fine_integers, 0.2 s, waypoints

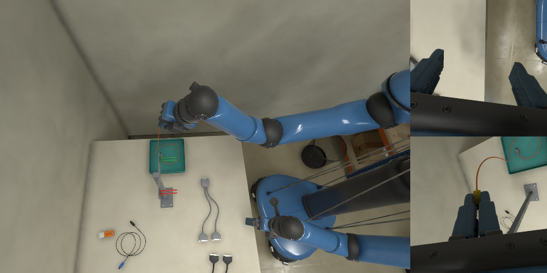R 753 -357 450, 43 -30 -85, -81 30 -51, 9. L 458 1 77, 18 -18 -97, -90 36 -23, 94. Camera 760 -9 1117, -16 -38 -91, -96 26 6
75336,-35724,45041,-15849,23621,-7456,888,45820,50,7697,-17045,25544,-3920,9400

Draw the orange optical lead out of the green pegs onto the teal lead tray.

74350,-37165,43098,-19367,21808,-8016,0,45808,27,7703,-17042,25540,-3917,9400
